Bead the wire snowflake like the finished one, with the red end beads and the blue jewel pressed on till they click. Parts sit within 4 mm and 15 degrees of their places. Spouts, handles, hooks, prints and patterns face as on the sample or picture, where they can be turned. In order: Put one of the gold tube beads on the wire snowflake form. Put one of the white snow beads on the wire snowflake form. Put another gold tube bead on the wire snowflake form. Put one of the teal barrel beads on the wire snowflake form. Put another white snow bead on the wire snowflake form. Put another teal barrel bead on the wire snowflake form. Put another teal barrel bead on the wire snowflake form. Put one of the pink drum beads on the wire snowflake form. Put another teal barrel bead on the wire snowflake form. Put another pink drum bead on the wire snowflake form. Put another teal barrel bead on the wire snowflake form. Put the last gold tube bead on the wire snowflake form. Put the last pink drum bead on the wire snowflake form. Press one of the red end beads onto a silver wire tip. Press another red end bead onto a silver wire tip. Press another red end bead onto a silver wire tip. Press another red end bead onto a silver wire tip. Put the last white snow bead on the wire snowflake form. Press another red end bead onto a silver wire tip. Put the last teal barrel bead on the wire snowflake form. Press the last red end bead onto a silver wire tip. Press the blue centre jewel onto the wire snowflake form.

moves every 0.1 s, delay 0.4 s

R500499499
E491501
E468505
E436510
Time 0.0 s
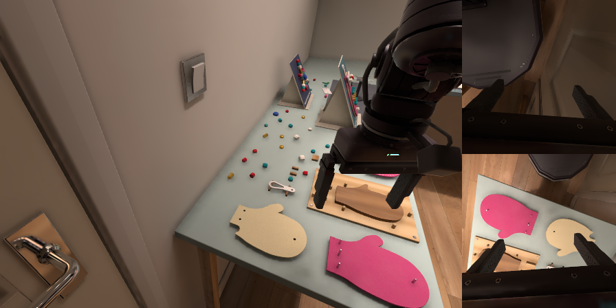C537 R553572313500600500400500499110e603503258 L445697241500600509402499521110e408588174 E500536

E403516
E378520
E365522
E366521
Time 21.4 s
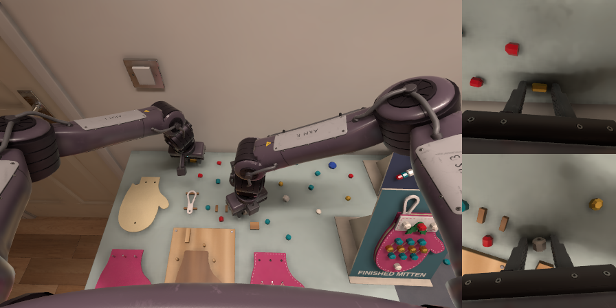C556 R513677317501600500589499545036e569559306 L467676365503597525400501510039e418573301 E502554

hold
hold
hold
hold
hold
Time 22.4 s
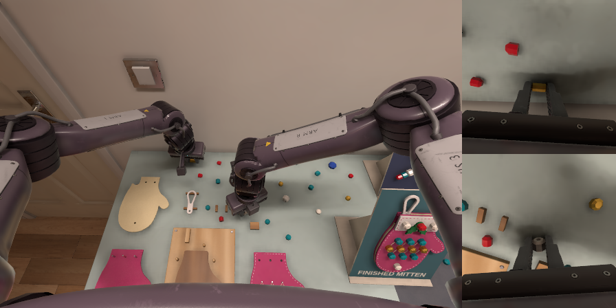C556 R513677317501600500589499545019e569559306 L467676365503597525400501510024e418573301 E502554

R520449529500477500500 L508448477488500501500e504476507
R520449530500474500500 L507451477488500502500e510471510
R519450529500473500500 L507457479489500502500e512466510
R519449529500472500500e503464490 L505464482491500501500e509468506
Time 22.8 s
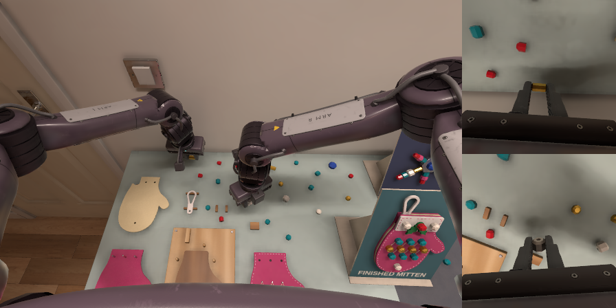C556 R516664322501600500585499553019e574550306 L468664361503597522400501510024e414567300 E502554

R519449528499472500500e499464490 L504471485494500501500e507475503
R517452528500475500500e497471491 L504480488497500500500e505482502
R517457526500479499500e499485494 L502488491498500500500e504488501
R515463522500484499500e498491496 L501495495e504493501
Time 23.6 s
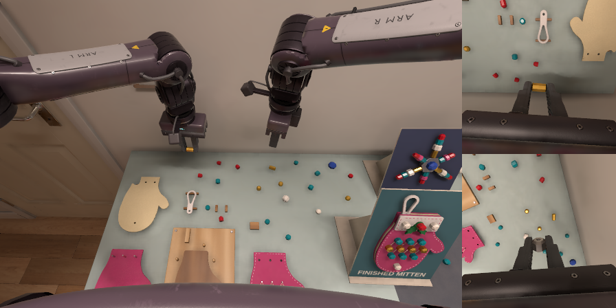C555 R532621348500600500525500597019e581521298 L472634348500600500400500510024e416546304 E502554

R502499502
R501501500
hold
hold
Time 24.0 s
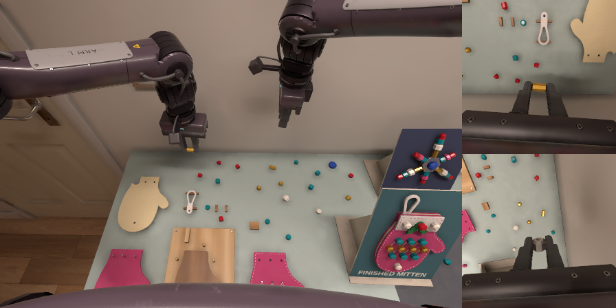C556 R536612355500600500513500599019e579517296 L472634347501600500400501510024e416544303 E502554

hold
hold
R500499498 L499499498
R499499497
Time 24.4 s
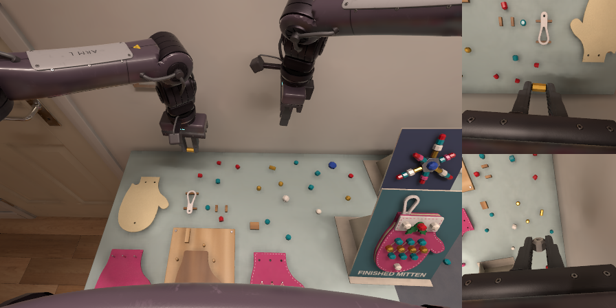C556 R537612356500600500513500599019e579517297 L472635347500600500400500510024e416544303 E502554

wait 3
B500498499
B500493498
B500486496
R503500499 B500479493
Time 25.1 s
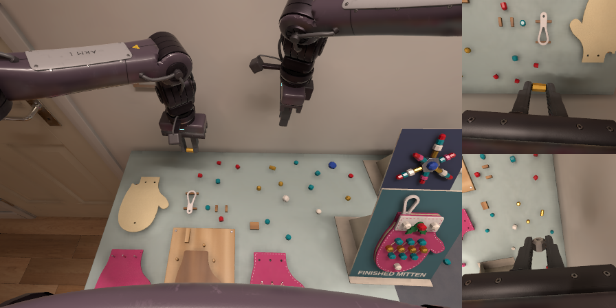C556 R537612355500600500513500599019e579517297 L472635347500600500400501510024e416544303 E502554

B500473490
B499466488
B499460487
B498455485
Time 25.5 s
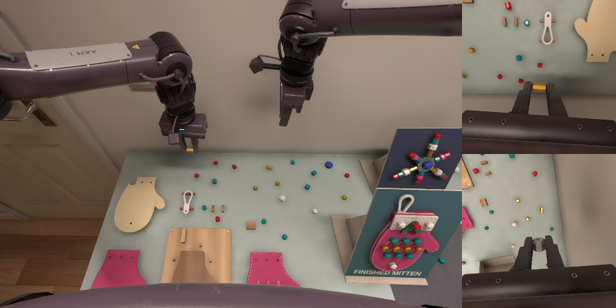C556 R537611355501600500513500599019e579517297 L473635347501600500400501510024e416544303 E502554

B498451483
B498446481
B498442480
B498439479
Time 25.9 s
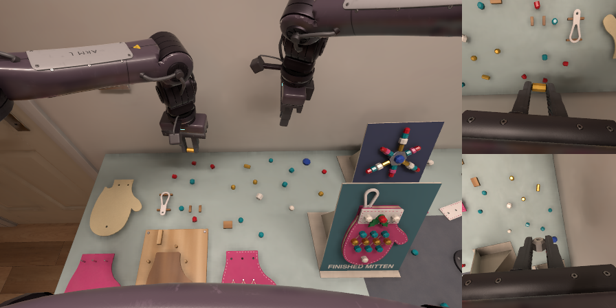C556 R537612355500600500513500599019e577517297 L472635347501600500400501510024e414544303 E502554

B498437478
B498436478
B497435478
B497435478
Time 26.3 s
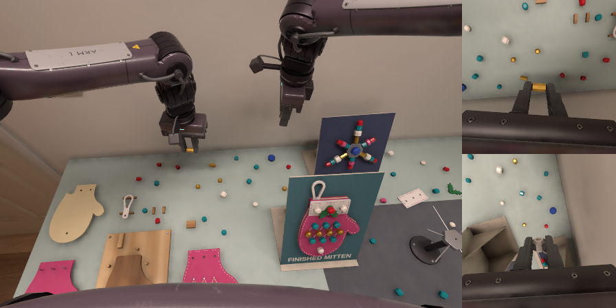C556 R537612355500600500513500599019e576517297 L472635347501600500400501510024e413544303 E502554

B498436478
B498437478
B498439479
B498442480
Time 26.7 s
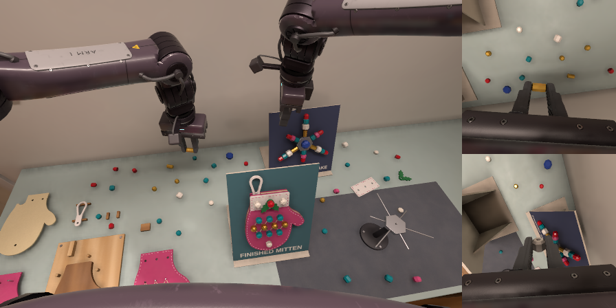C556 R537612355500600500513500599019e575517297 L472635347500600500400500510024e412544302 E502554

B498446481
B498450483
B499455485
B499461487
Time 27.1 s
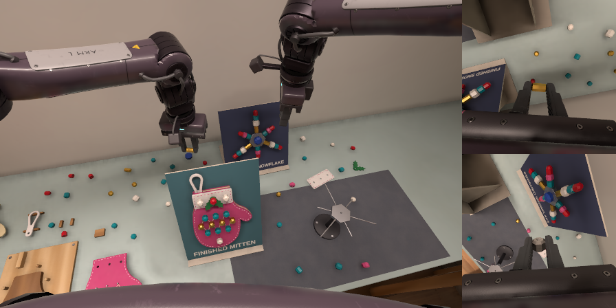C556 R536612355500600500513500599019e575517297 L472634347500600500400500510024e412544302 E502554

B499467488
B499473490
R498499498 B500479493
B500486496
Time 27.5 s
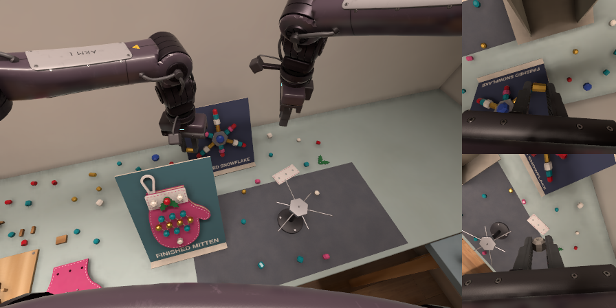C555 R536612355500600500513500599019e575517297 L472634347500600500400500510024e413544303 E502554

B500493498
hold
hold
hold
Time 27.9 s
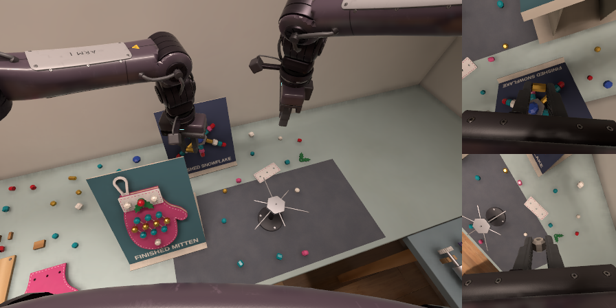C556 R536612355500600500513500599019e577517297 L471634347500600500400500510024e414544303 E502554

hold
hold
hold
hold
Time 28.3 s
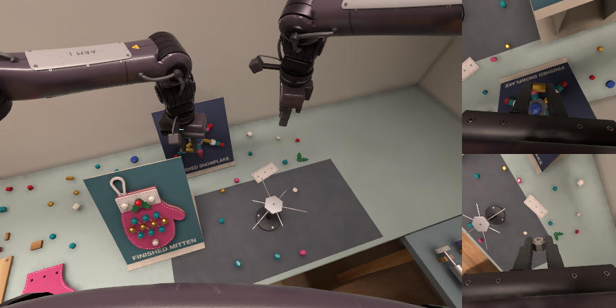C556 R537612355500600500513500599019e579517297 L472635347501600500400501510024e416544303 E502554

hold
L501499498
L506501495500501500500e508497503
L514503490501504500500e512492504
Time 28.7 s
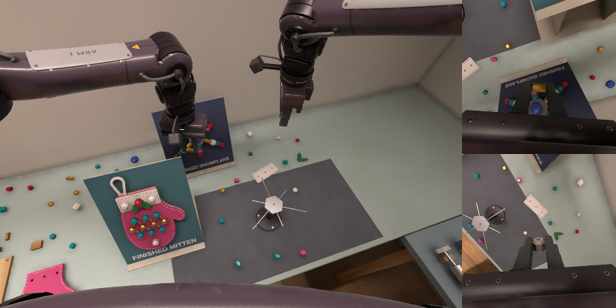C556 R537612355500600500513500599019e579517297 L472634347500600500400500510024e416544303 E502554

L524504482502511500500
L533506474503519499500
L536507468505525498500
L537507464505529497500
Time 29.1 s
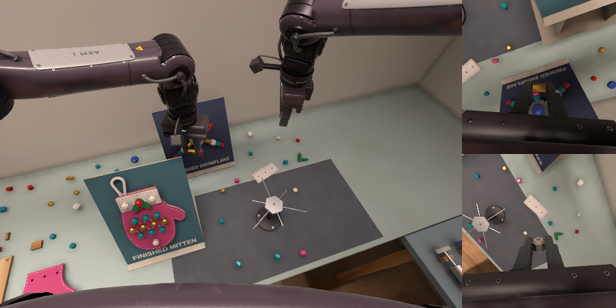C556 R537612355500600500513500599019e579517296 L474635346500600500401500511024e417544304 E502554

L534507462505530497500
L530507461506530496500
L522515459505530496500
L513525457503530496500
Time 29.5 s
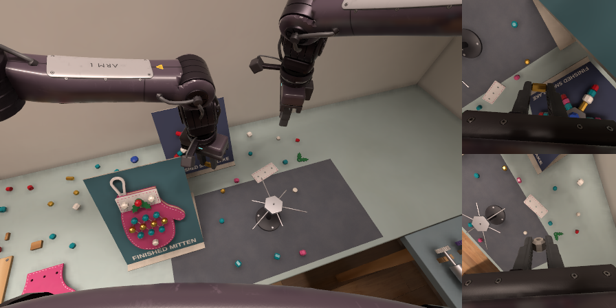C556 R537612355500600500513500599019e579517297 L488638334503600505409500541024e421543305 E502554

L502530455502528496500
L494530454502527496500
L489529453501527496500e485514495
L487528453501526496500
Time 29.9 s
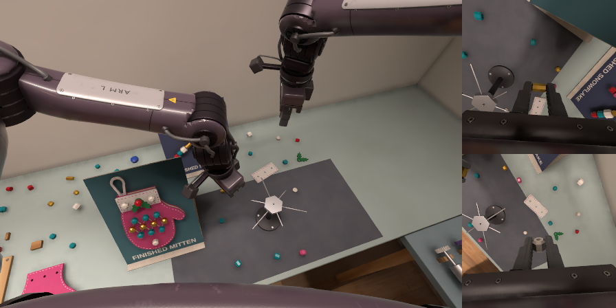C555 R537612355500600500513500599019e579517297 L500644317511599509437500578024e424545307 E502554

L486527454501524497500
L486527456500522497500
L487524463500518497500e483522489
L489519472500513498500e481525486
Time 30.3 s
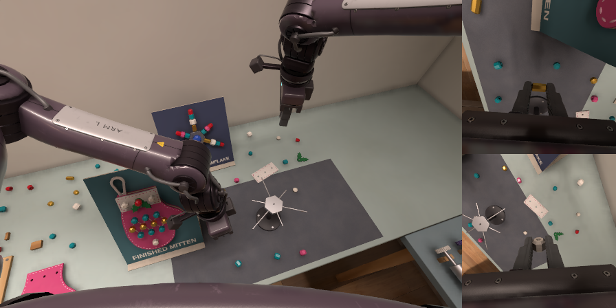C555 R537612355500600500513500599019e579517297 L497657297520598505474500597024e420552305 E502554

L492514482500508499500e485521487
L495509490e490515490
L498504496500501500500
L500501498
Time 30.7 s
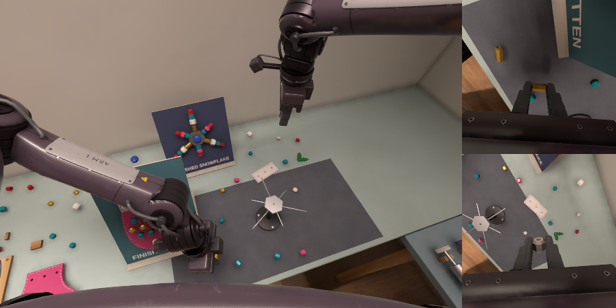C555 R537612355500600500513500599019e579517297 L492668280525597498504500600024e413561302 E502554

hold
hold
L501503499
L501507500501500500500
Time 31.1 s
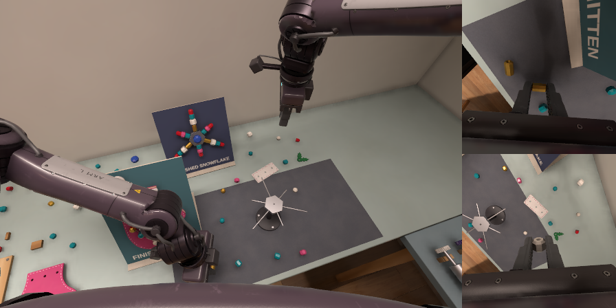C555 R537612356500600500513500599019e579517297 L490672276526597497510500600024e408568297 E502554

L501508500
L502507500500499500510
hold
hold
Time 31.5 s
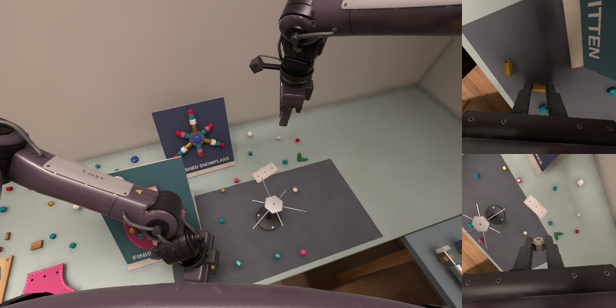C555 R537612356500600500513500599019e579517297 L490673276526597497510500600024e409569297 E502554

L500500499
hold
hold
hold
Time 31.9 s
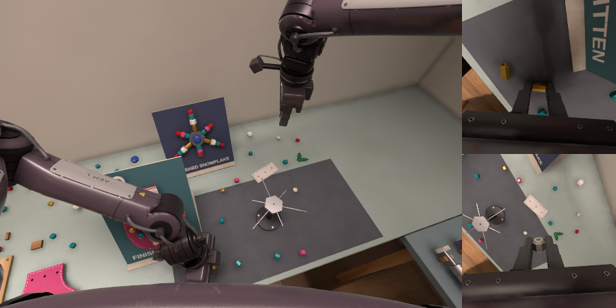C555 R537612356500600500513500599019e579517297 L491676277526597497509500600024e410571297 E502554

hold
L499492499
L499485499501502500500
L498479499501509501500
L498475498501517503495e507478510
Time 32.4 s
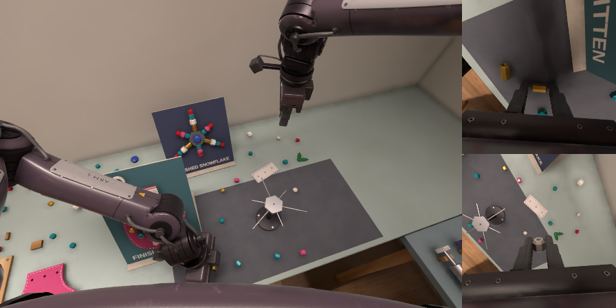C555 R537612356500600500513500599019e579517297 L491676277526597497509500600034e410571297 E502554

L498476498501526504500e515474514
L498479498502532505500
L499482498503534506500
L499483498503534505500
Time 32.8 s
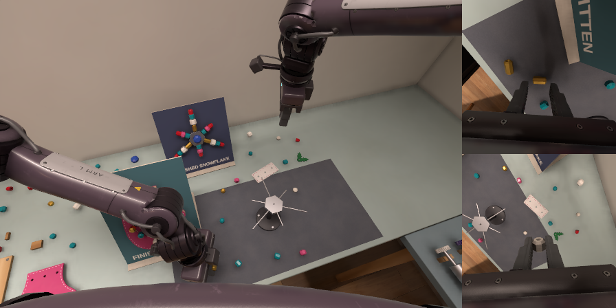C555 R537612356500600500513500599019e579517297 L490669276524597496518499598034e409567298 E502554

L501486498504534504500
L502490499505534504500e529483511
Re498502502 L502500500505533504500e531488509
L502511500505533503500
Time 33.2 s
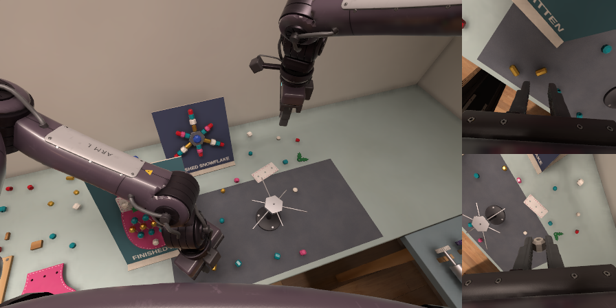C555 R537612355500600500513500599019e579517297 L489660276513599490562499579029e417557304 E502554

L502517500505532501500
L501518500505530501500
L500517500505525500500
L500515499503519500500
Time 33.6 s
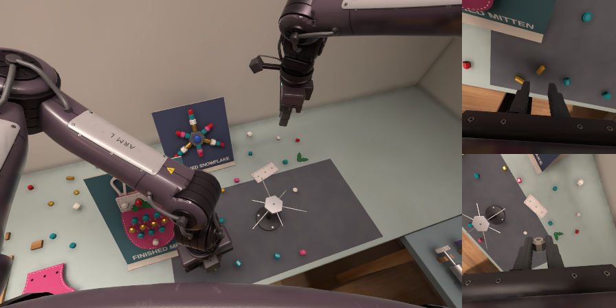C555 R537612356500600500513500599019e579517297 L490658276503600493593500538029e429551308 E502554

L500512499502510500500e507503502
L500508500
L500504500
hold
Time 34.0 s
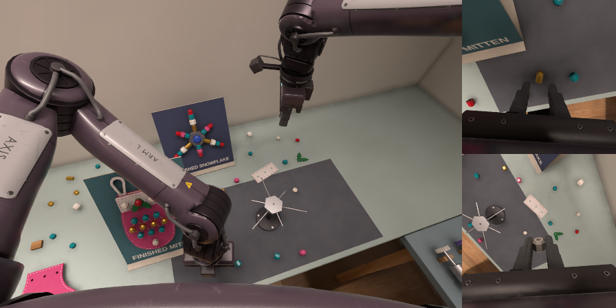C555 R537612355500600500513500599019e579517297 L490666276500600499600500496029e438553310 E502554

hold
hold
hold
hold
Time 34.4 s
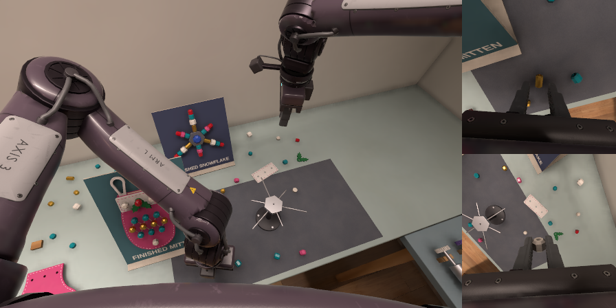C555 R537612355500600500513500599019e579517297 L490669277500600500600500490029e441555310 E502554

L499500499
hold
L499499499
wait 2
L500505499
L501510499e494514499
L501514499e491520498
L500515499e494517498
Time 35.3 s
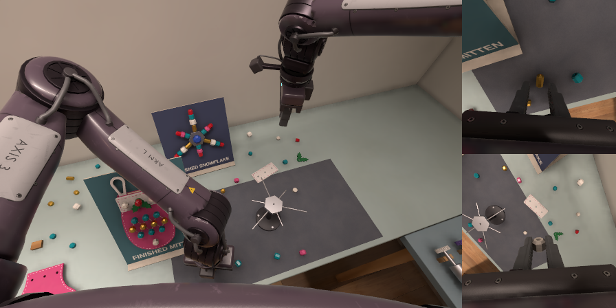C555 R537612355500600500513500599019e579517297 L490669277500600500600500491029e441555310 E502554

L500511499e496514497
L500507499e494510498
hold
hold
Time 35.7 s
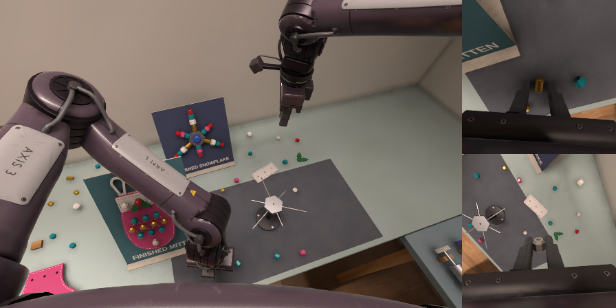C555 R537612355500600500513500599019e579517297 L490674277500600500600500491029e439560309 E502554

hold
L500500499500499500471
hold
L500499499500500500500
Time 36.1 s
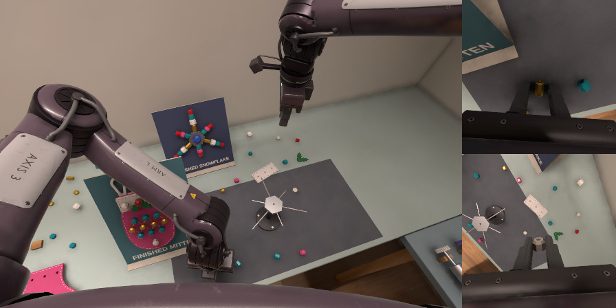C555 R537612355500600500513500599019e579517297 L490677277500600500600500491029e438565308 E502554

hold
hold
L500500499
hold
hold
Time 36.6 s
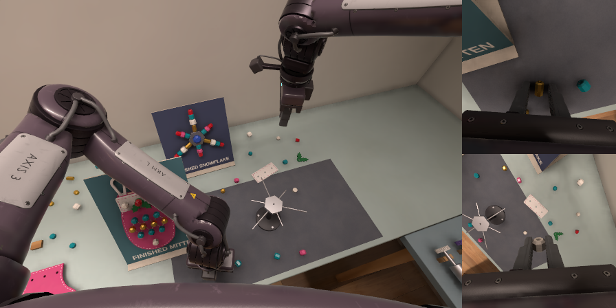C555 R537612355500600500513500599019e579517297 L490677277500600500600500491025e438565308 E502554

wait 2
L501493500
L503484501500501500500
L510474505500508500500
L518466509500516500500
L523464511500524500500
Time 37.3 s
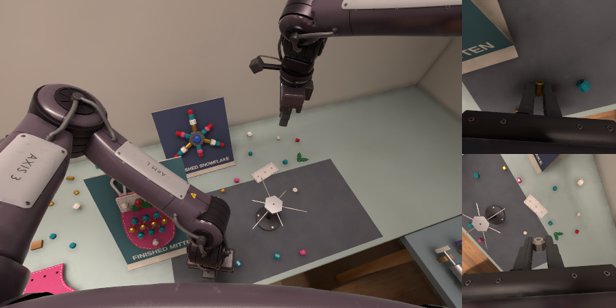C555 R537612356500600500513500599019e579517297 L490677277500600500600500491012e438565308 E502554

L526466512500530500500
L526470514500530500500
L525474514500526500500
L521482512501519500500
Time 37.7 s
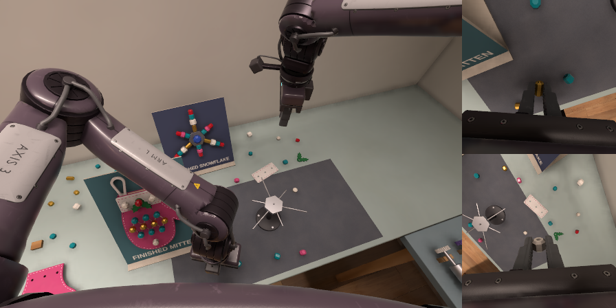C555 R537612355500600500513500599019e579517297 L495666279501600500598499479012e440557310 E502554

L516490510501511500500
L511497507
L505500504
L501501502
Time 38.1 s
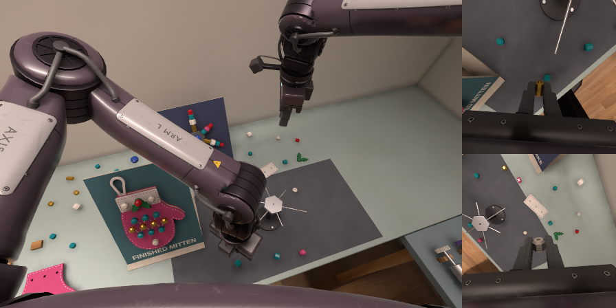C555 R536612355500600500513500599019e579517297 L506653285500600500580499440012e447546310 E502554

hold
hold
hold
L501499501e503497499
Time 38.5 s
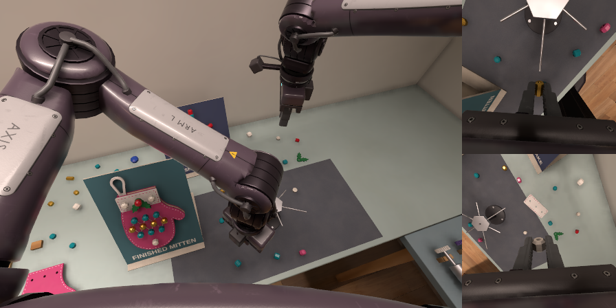C555 R536612355500600500513500599019e579517297 L511651289500600500574500432012e451544310 E502554

L503499503
L504499505
L505500505
L504500504
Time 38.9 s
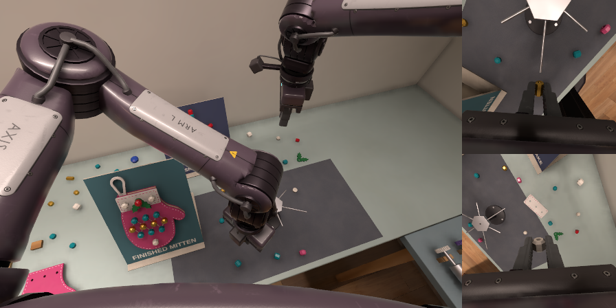C555 R537612355500600500513500599019e579517297 L511651289500600500574500433012e451544310 E502554

L503500503
L503499503
L505499504
L507499507
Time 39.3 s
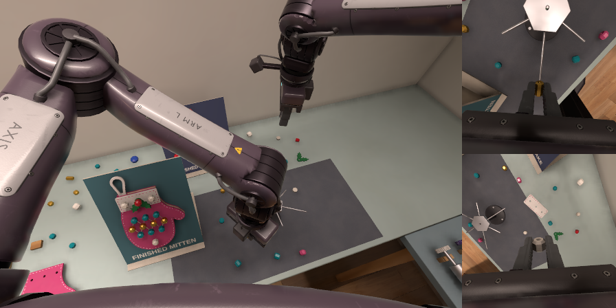C555 R536612355500600500513500599019e579517297 L514651292500600500574500433012e453543309 E502554

L508500509
L510499511
L511499512
L511499512
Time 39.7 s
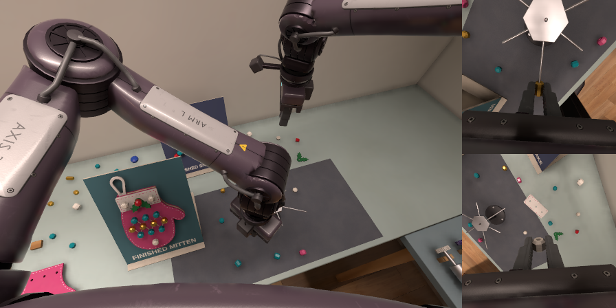C555 R536612355500600500513500599019e579517297 L516650294500600500574500433012e454543309 E502554

L511499511
L509499509
L507499507
L504500504
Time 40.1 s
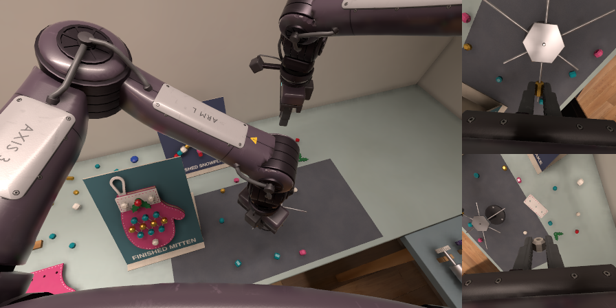C555 R536612355500600500513500599019e579517297 L520650300500600500574500433012e457543309 E502554

L502500502500500500510
L501499501
L500499500
hold
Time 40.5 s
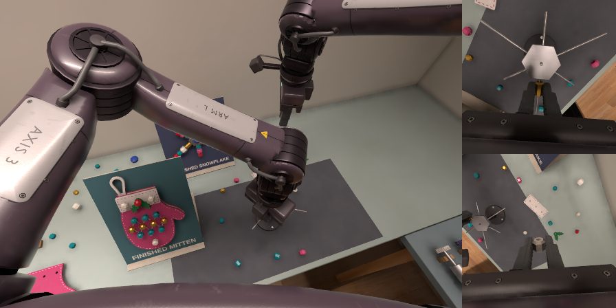C555 R536612355500600500513500599019e579517297 L524650304500600500574500433012e460543308 E502554

hold
hold
hold
hold
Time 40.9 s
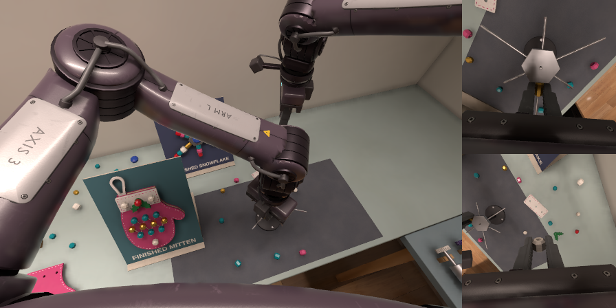C555 R536612355500600500513500599019e579517297 L525650304500600500574500433017e461544308 E502554

hold
hold
L498499499
hold
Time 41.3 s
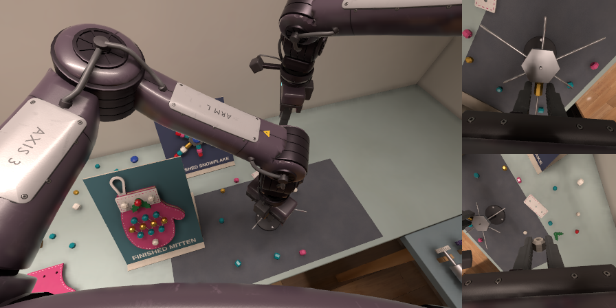C555 R536612355500600500513500599019e579517297 L525651304500600500574500433022e461544308 E502554

hold
hold
hold
hold
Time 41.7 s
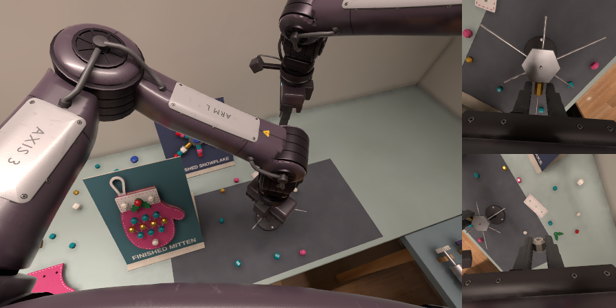C555 R536612355500600500513500599019e579517297 L525650304500600500574500433022e461544308 E502554

hold
hold
hold
hold
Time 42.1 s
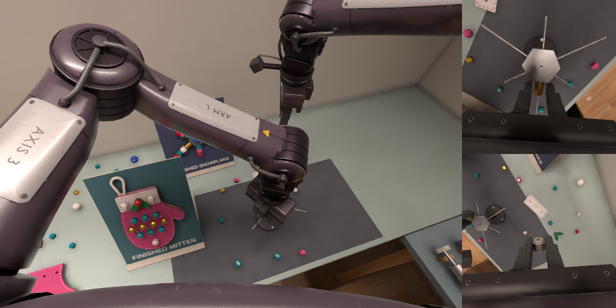C555 R536612355500600500513500599019e579517297 L525650304500600500574500433022e461544308 E502554

hold
hold
hold
hold
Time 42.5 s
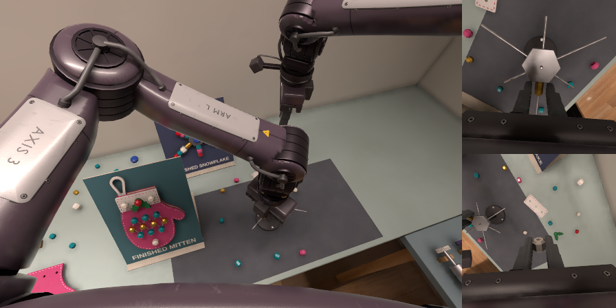C555 R536612355500600500513500599019e579517297 L525650304500600500574500433022e461544308 E502554

hold
hold
hold
hold
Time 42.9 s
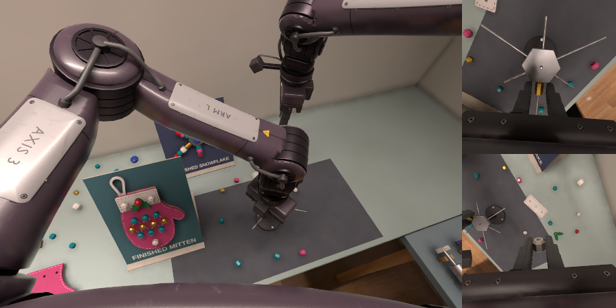C555 R536612355500600500513500599019e579517297 L525650304500600500574500433022e461544308 E502554

hold
hold
hold
hold
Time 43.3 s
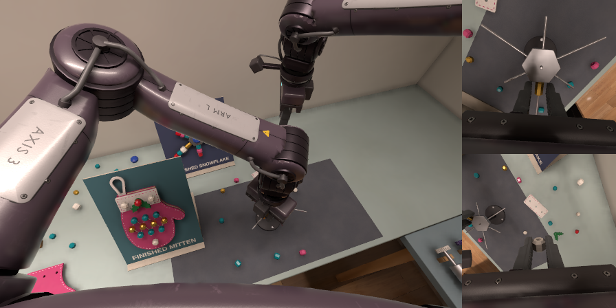C555 R536612355500600500513500599019e579517297 L525650304500600500574500433022e461544308 E502554

hold
hold
hold
hold
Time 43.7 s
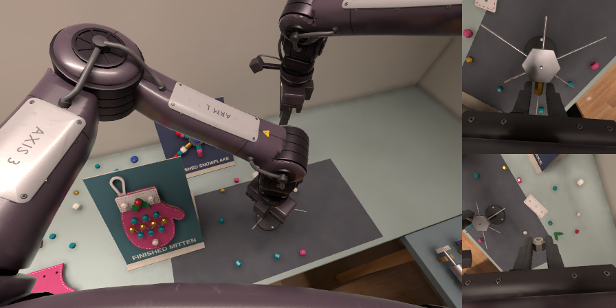C555 R536612355500600500513500599019e579517297 L525650304500600500574500433022e461544308 E502554

hold
L498496500
L497492501500499500500
L493488505499495500500
